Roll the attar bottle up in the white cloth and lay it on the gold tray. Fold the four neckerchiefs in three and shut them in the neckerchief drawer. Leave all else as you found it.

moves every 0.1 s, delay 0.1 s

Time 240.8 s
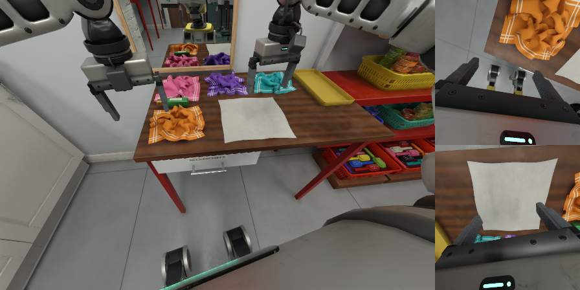C550 R539558356500600500404500471110e593515310 L452558326500600500596500529110e401513275 E483550

hold
B500500497
B500500489
B500500478
R501500500 L501500500 B500500467
B500500457
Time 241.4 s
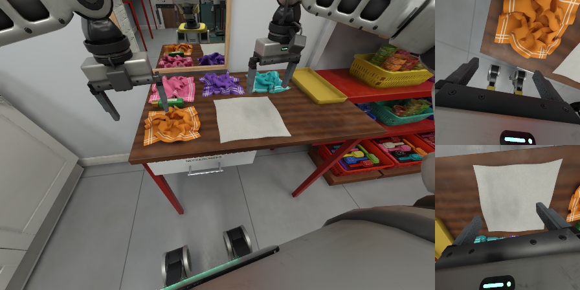C550 R539558356500600500404500471110e592515312 L452558326500600500596500529110e401513274 E483550

R501500500 B500500448
B500500439
R501500500 L501500501 B500500432
B500500427
B500500423
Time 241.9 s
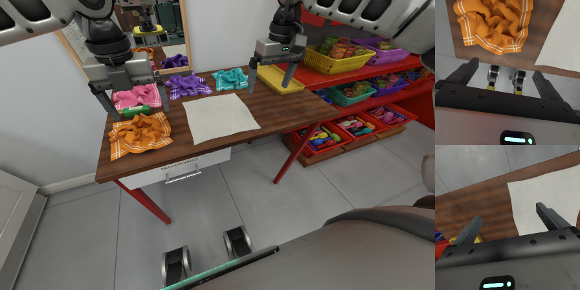C550 R539558356500600500404500471110e591515313 L452558326500600500596500529110e400513273 E483550

R500500499 B500500420
B500500419
B500500420
B500500423
B500500426
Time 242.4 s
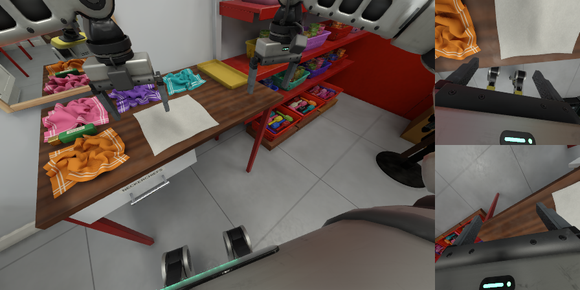C550 R539558356500600500404500471110e594515310 L452558326500600500596500529110e402513276 E483550

B500500431
B500500438
B500500446
B500500455
R499500500 B500500464
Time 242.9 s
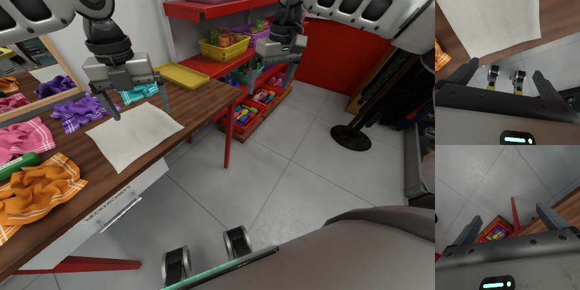C550 R539558356500600500404500471110e594515310 L452558326500600500596500529110e402513276 E483550

L499500499 B500500475
R499500501 B500500486
R499500501 B503500496
R499500500 L499500500 B513500500
B528500501
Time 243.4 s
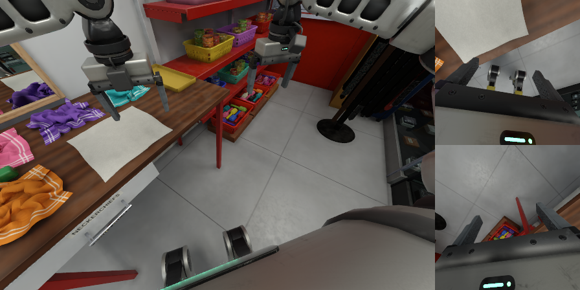C550 R539558356500600500404500471110e593515311 L452558326500600500596500529110e401513276 E483550

B542500500
B553500500
B559500500
B559500500
B555500500
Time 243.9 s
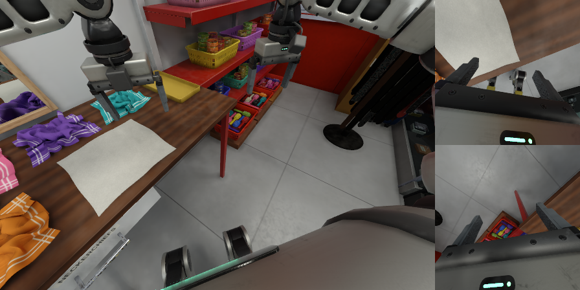C550 R539558356500600500404500471110e595515307 L452558326500600500596500529110e402513272 E483550

B546500500
B533500500
B518500500
B505500503
B499500512
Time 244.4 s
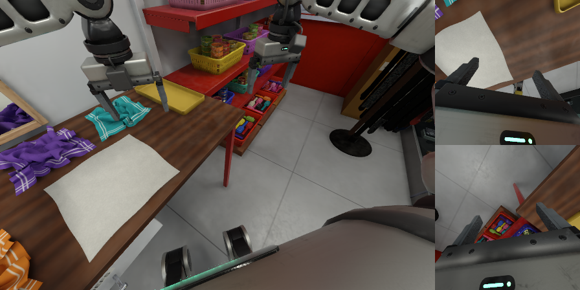C550 R539558356500600500404500471110e593515310 L452558326500600500596500529110e402513275 E483550

B498500525
R499500501 L499500500 B499500538
R498500501 B500500549
L499500499 B501500559
B501500567
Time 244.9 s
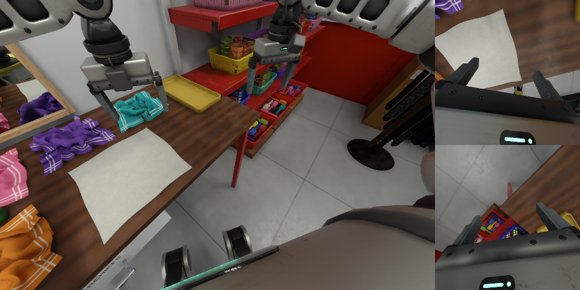C550 R538558356500600500404500471110e593515311 L451558326500600500596500529110e401513275 E483550

B500500573
R499500500 B500500576
B500500577
B500500576
B500500572
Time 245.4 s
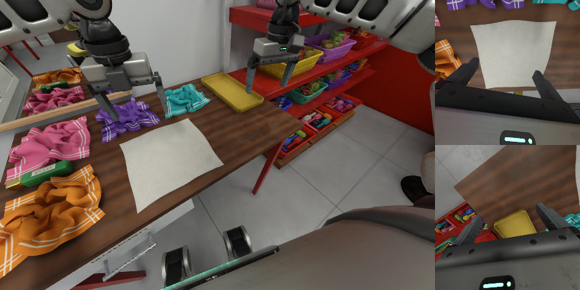C550 R538558356500600500404500471110e595515308 L451558326500600500596500529110e403513278 E483550

B500500565
R501500500 B500500557
B500500548
B500500536
R501500500 B500500523
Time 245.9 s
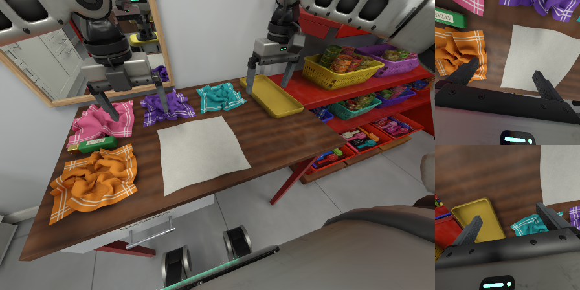C550 R538558356500600500404500471110e594515309 L451558326500600500596500529110e402513276 E483550

L501500501 B500500510
R502500499
hold
hold
hold
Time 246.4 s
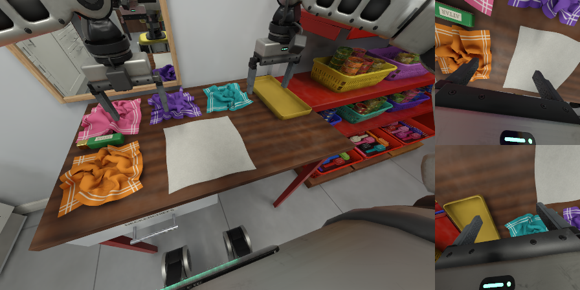C550 R539558356500600500404500471110e594515310 L452558326500600500596500529110e401513275 E483550

L496502500500504500497
L491503500500509500493
L488504501500512500500
L487504501500513500496
L487505501500514500500
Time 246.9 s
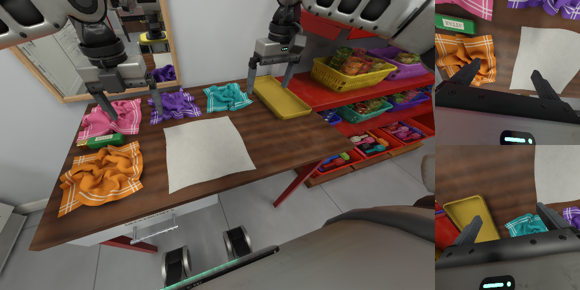C550 R539558356500600500404500471110e594515310 L448560326500600500599500516099e400514274 E483550

L486506500500515500495
L485506500500516500500
L484506501500516500495
L483506501500517500500
L483506501500518500495
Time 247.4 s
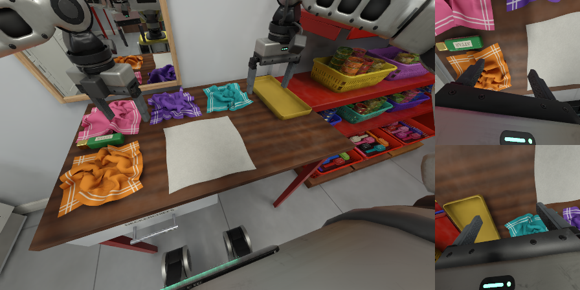C550 R539558356500600500404500471110e594515310 L440563327500600500599500488089e396517271 E483550

L482506501500518500500
L482506501500518500494
L482507501500519500500e493502493
L482507501500519500495e494501494
L481506501500519501500
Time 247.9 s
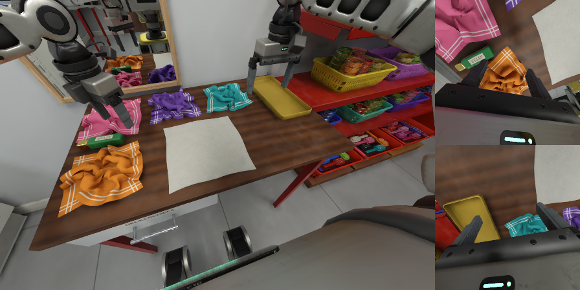C550 R539558356500600500404500471110e593515310 L429567327500600500588499452073e391520267 E483550

L482507501500519501495
L482507500500519500500
L482506500500519500495
L483506501500518500500
L483506501500517500495
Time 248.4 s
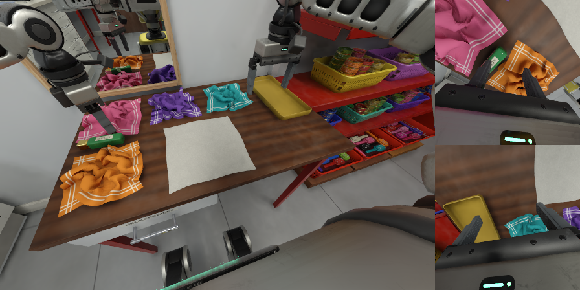C550 R539558356500600500404500471110e594515310 L421570328500600500568500427063e388522264 E483550

L484506501500517500500
L484506501501516500496
L485505501501515500500
L486505501500515500497
L488504501500514500500
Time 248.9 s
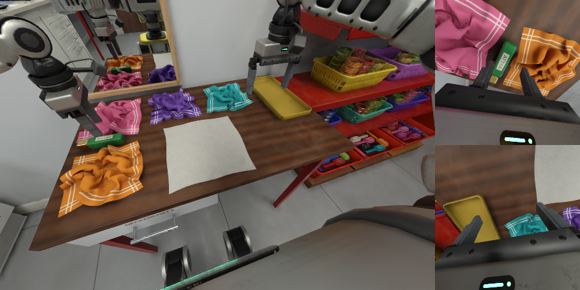C550 R539558356500600500404500471110e594515310 L412573328500600500544500410051e386524261 E483550

L488504500500512500497
L489504500500510500500
L491504500500509501500e499499499
Le499497498
L499500500500502500500
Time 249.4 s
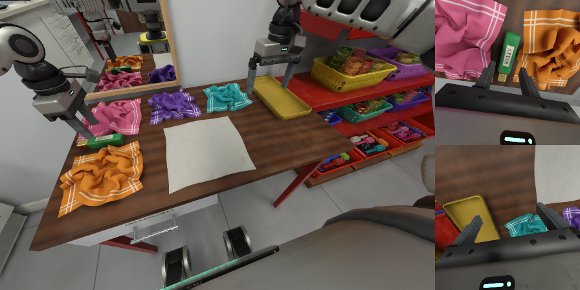C550 R539558356500600500404500471110e594515310 L407575328500600500525500403048e385525260 E483550

hold
hold
L500508500
L500516501500500500497
L499523500
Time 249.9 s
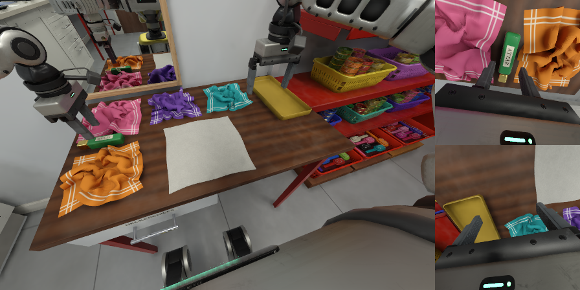C550 R539559356500600500404500471110e593515310 L407577328500600500524500403048e385525260 E483550

L500524500
L500522500
L500518501
L500511500
hold
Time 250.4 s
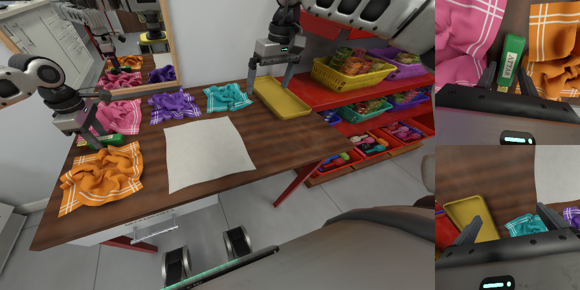C550 R539559356500600500404500471110e594515310 L407588329500600500524500403045e385530260 E483550

hold
hold
L500500500500500500497
hold
L500500500500500500497
hold
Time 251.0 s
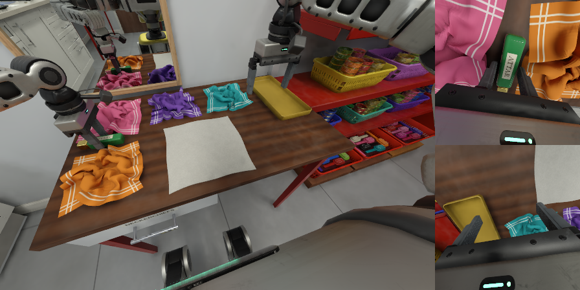C550 R539559356500600500404500471110e594515310 L407588329500600500524500403040e385530260 E483550

L500500500500500500497
hold
L500500500500500500497
hold
L500500500500500500497
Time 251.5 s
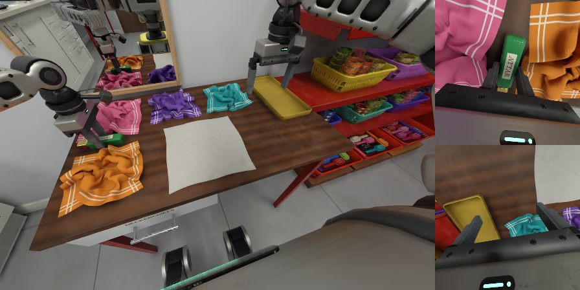C550 R539559356500600500404500471110e594515310 L407588329500600500524500403034e385530260 E483550

hold
L500500500500500500497
hold
L500500500500500500497
L500500500500500500497
L500500500500500500497
L500500500500500500497
L500500500500500500497
L500494500500500500497
L501484499500500500497
L502473499500500500497
L503468498500500500497e500485500
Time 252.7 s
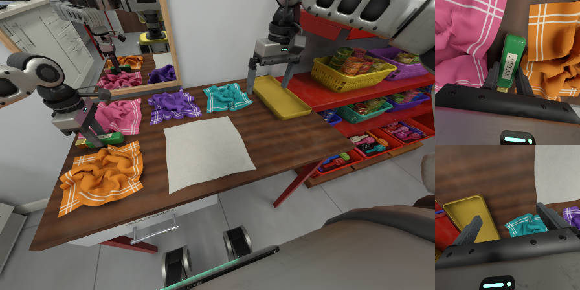C550 R539559356500600500404500471110e594515310 L407584328500600500524500403032e385528260 E483550

L505471498500500500497e500485499
L507477498500500500497
L514483498500500500497
L525485498500500500497
L536488497
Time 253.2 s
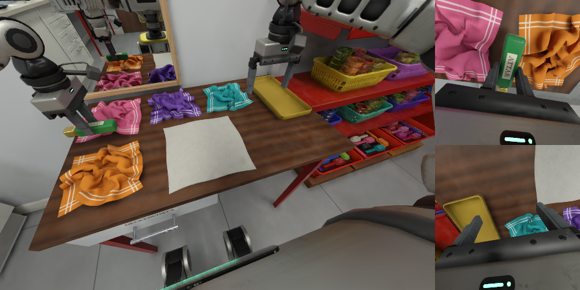C550 R539558356500600500404500471110e594515310 L411572327500600500524500403032e385523260 E483550

L545490497
L551491497e514493516
L554493497e518491519
L553495497
L550497497
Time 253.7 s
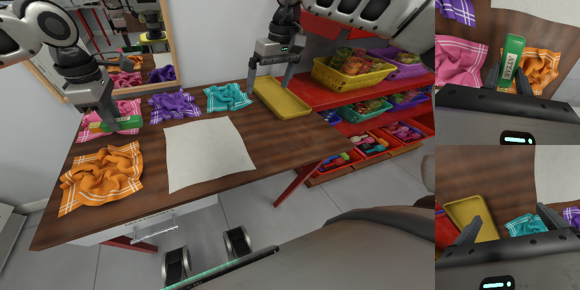C550 R539558356500600500404500471110e593515310 L434567326499600500524500403032e392520268 E483550

L549500496500499499500
L550503496
L552507496500499500500
L553510496500498500500
L552513495500498500500e533501519
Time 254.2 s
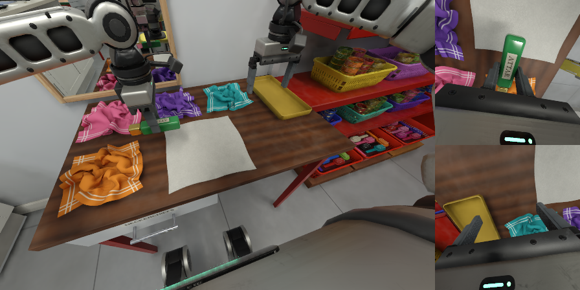C550 R539558356500600500404500471110e593515310 L462567324500600500525500403032e405519279 E483550

L549515495500498500500
L543516496500498499500
L535517497500498499500
L524516498501498500497
L514516499501499500497
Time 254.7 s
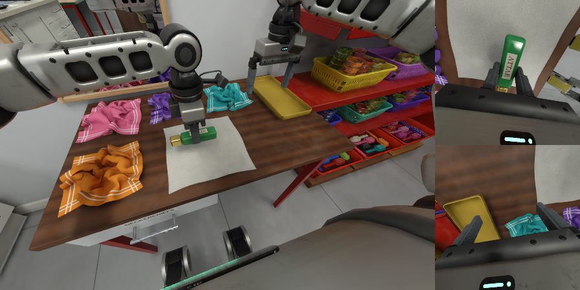C550 R539558356500600500404500471110e593515310 L486576321500600500529500404032e422522288 E483550

L506516500500500500497
L503517500500500499497
L502517499500500499497
L501515499500500500497
L501511500500500500497
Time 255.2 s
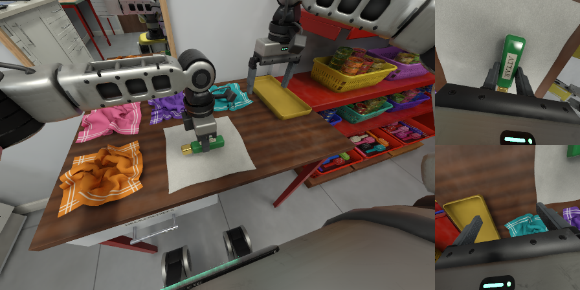C550 R539558356500600500404500471110e593515310 L490585321500600500530500405032e425527289 E483550

L500504500500500500497
L500500500500500500497
L500499500500500500497
L500500500500500500497
L500500500500500500516
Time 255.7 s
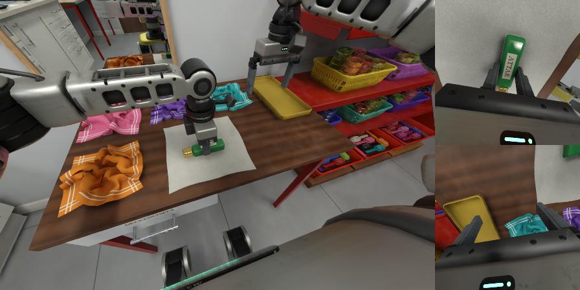C550 R539558356500600500404500471110e593515310 L490588321500600500530500405032e426529289 E483550

hold
hold
hold
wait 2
R499503493500500500490 L499485500
R497507487500500500481 L499471499e498481499
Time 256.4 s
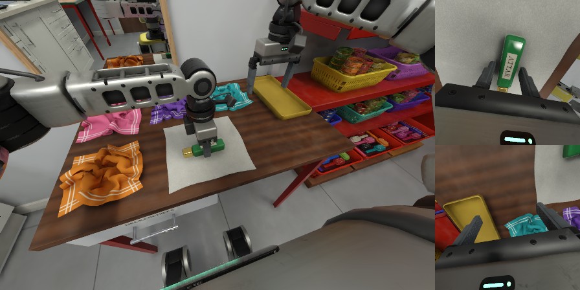C550 R539558356500600500404500471110e594515310 L490587321500600500530500405048e426529289 E483550

R496508484 L498472498e498481499
R496508483500500500474 L498483497500499500500e498489499
R495508483 L497491496500497500500e497495499
R495508483500500500466 L496496494500495500497e494498498
R494507483 L494499492500492500500e491500497
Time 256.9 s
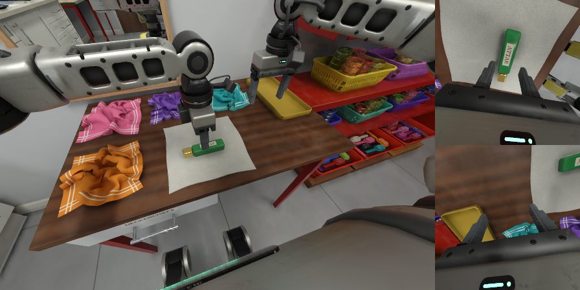C550 R536563346500600500404500471076e597516308 L489577319500600500534500406045e423522288 E483550

R494507483500500500493 L492499490500489500500
R494507482 L491499488500486500500
R494507482499500500494 L491499487500485500497
R493506483 L491500486500484500500
R493506483500500500494 L491500485499482500497
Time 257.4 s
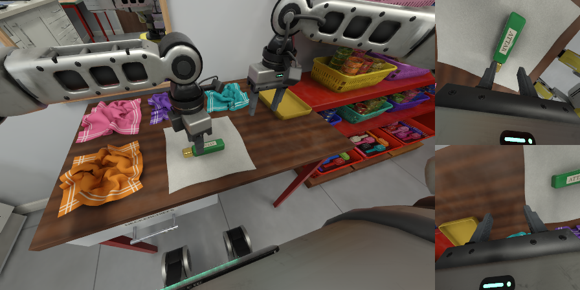C550 R533566338500600500404500471063e598517307 L485576313500600501554501416042e418522286 E483550

R493506483 L490499485499481500500
R494507484500500500495 L490499485500481500500
R494507484 L490500486500481500500
R494507484499500500496 L491500486500481500496
R494508485 L492500487500481500500
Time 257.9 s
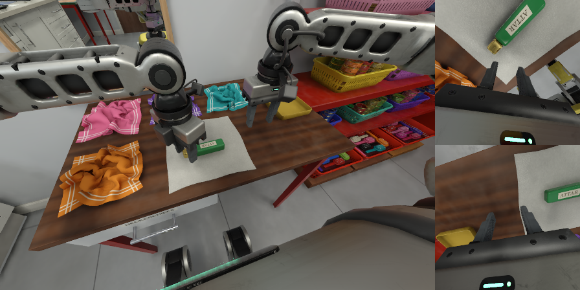C550 R529570328501600500404500471048e598519308 L479576305500600500581500442035e410522282 E483550

R494508485500500501496 L493500488500482500500e493494495
R495508486 L494500489499483500500e492495495
R496508486500500500496 L495500490499484500500
R495509487 L496502492500484500500
R495510487500500500497 L496504492500484500497
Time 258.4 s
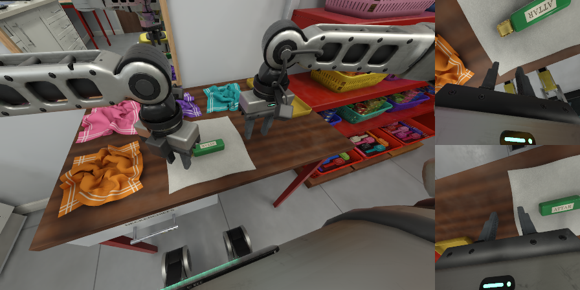C550 R527575320500600500404500471040e598520308 L476577299500600500595500470035e406521280 E483550

R496511487 L496507492500483500500
R496511487500499500497 L497508493500483500500
R496512487 L497509494500483500500
R496512488 L497511493500483500500
R496511488500499500500 L497512493500484500500
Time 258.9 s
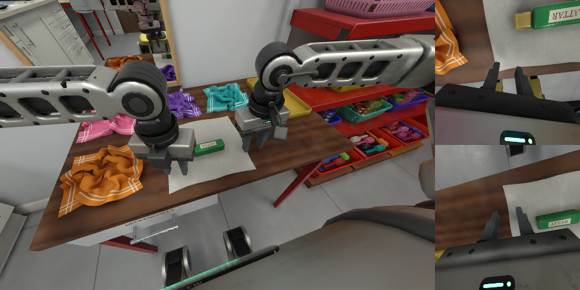C550 R525581314500600500405500470034e597522309 L474580296500600500600500498032e404522279 E483550

R497511489500499500496e498500502 L497511494500485500497
R497511490 L498510495500486500500
R497509491 L498510495500487500500
R497508492 L498508495500488500500
R498507493 L498507496500490500500e499500499
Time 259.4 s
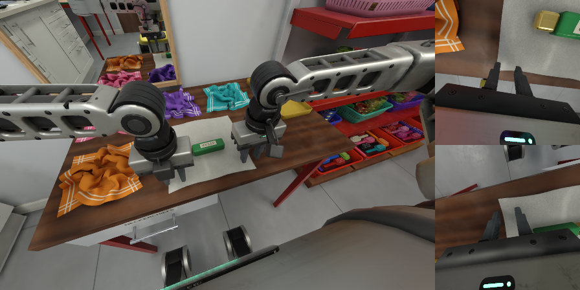C550 R523585309500600500405500469030e595522311 L473586292500600500597500525029e403525278 E483550

R499504496
R500501498500499500497
hold
hold
hold
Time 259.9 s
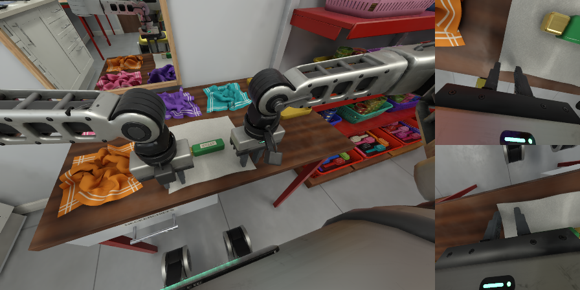C550 R522587307500600500405500468027e594523311 L473587292500600500595500531029e402525278 E483550

hold
R500502500 L500502499
R500504499 L500505498
R500506498 L500506498
R499506497 L501506498
R500506498 L501506499
R500505498 L500505499
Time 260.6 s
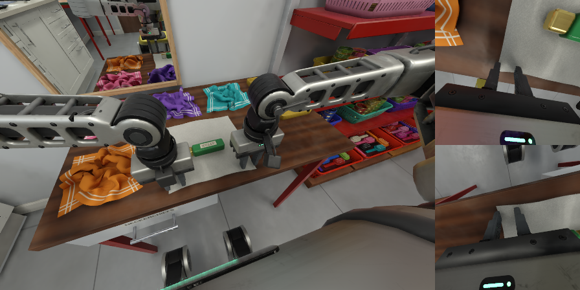C550 R522589306500600500405500468027e593524312 L473589291500600500595500531029e402526278 E483550

R500503499
L500501499500499500497
L500501499499499500509
L500501499499500500500
hold
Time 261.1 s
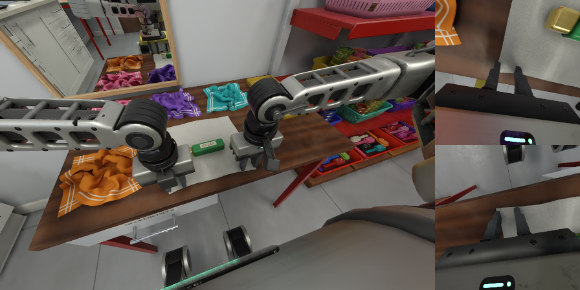C550 R522590306500600500405500468027e593525312 L473590291500600500595500532029e402527278 E483550

hold
hold
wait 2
R499501500500500500494 L500501500500500500494
R498501499 L501501500
R498501499500500500494 L502501501500500500494
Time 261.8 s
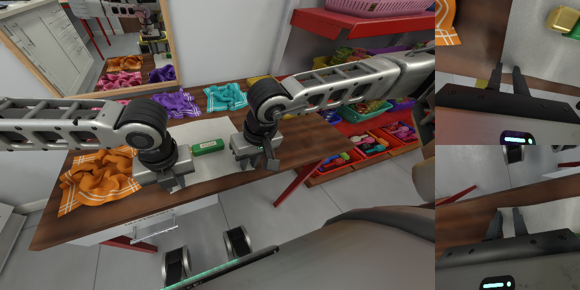C550 R522590306500600500405500468021e593525312 L473590291500600500595500531022e402527278 E483550

R498501499 L502501501
R498501500500500500494 L502501501500500500494
R498501500 L502501501
R498501499500500500497 L503501501500500500497
R498501499
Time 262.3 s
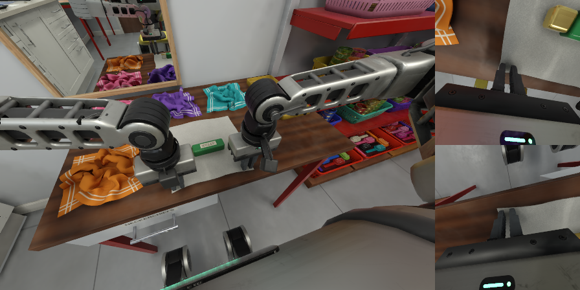C550 R521590306500600500405500468003e592525313 L474590291500600500595500531005e403527278 E483550

R498501499500500500497 L502501501500500500497
R498501499 L502501501
R498501500
hold
hold
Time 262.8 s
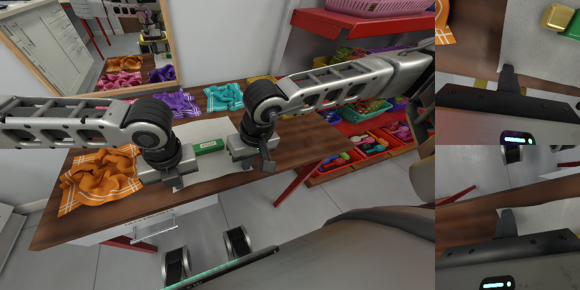C550 R520590305500600500405500468000e591525313 L475590292500600500595500531000e404527279 E483550

hold
R500497500 L501497500
R500494500500500500522 L501494500500500500522
R498494500 L502495501
R496497500500500500540 L504497503500500500537
R494500500499500500528 L505499504
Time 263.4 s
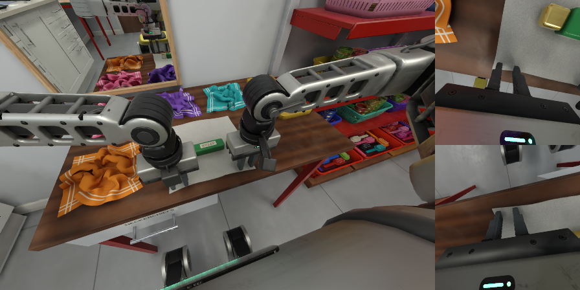C550 R520588305500600501405500468036e591524313 L475589292500600500595500531037e405526279 E483550

R494500500 L505500503
R496500500 L504500502
hold
L500500500
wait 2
R501502500 L499502500
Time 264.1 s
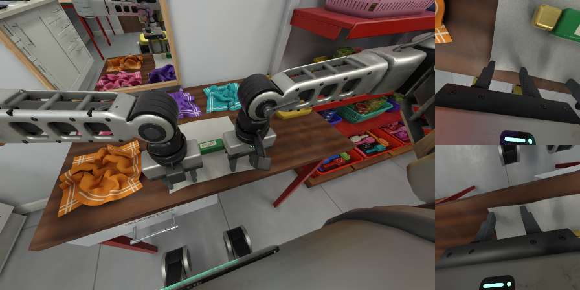C550 R518589305500600500405500468050e589524315 L477589293500600500595500531050e407526281 E483550

R502503501 L498503499
R503504501 L497504499
R503504501 L496504499
R502505500 L496504499
R502504500 L497504499
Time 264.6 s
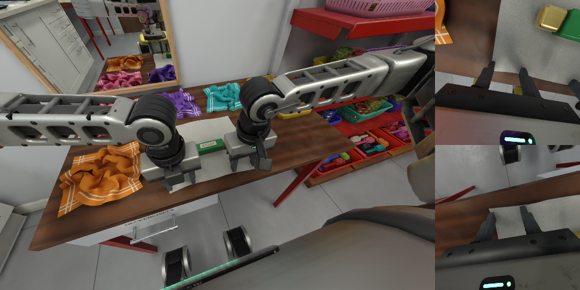C550 R519590306500600500405500468050e590525314 L476590292500600500595500531050e405527280 E483550

hold
hold
hold
R501502500500500500495 L499502499499500500496
R500502500
L500502500
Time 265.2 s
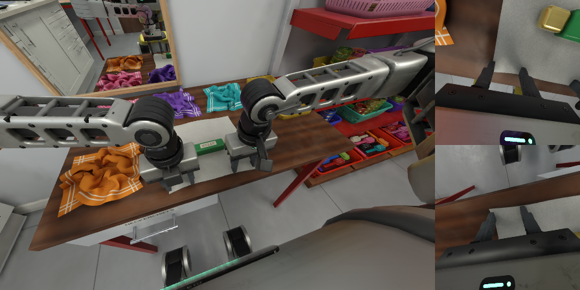C550 R519590306500600500405500468045e590525314 L475590292500600500595500531046e405528279 E483550

hold
hold
R500502500500500500497 L500503500500500500496
hold
hold
R500502500500500500496 L501502500500500501497
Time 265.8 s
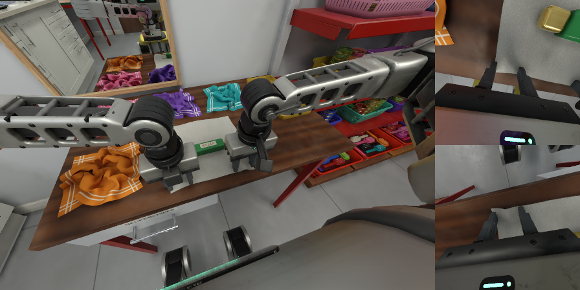C550 R519591306500600500405500468042e590525314 L475590292500600500595500531042e405528280 E483550

R499502500 L501502500500500501497
hold
hold
R500502500500500500497 L501503500500500500496
R499502500
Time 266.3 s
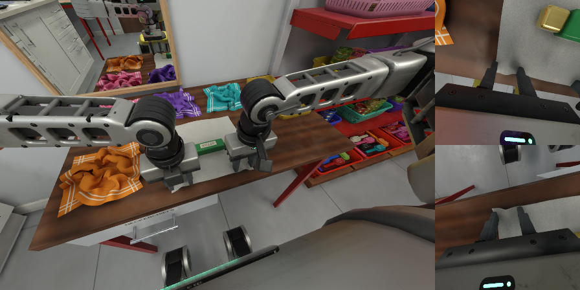C550 R519590306500600500405500468038e590525314 L476590292500600500595500531039e405528280 E483550

hold
L500502500499500500500
R500502500499501500496 L500502500499500500496
hold
R499502499500500500500
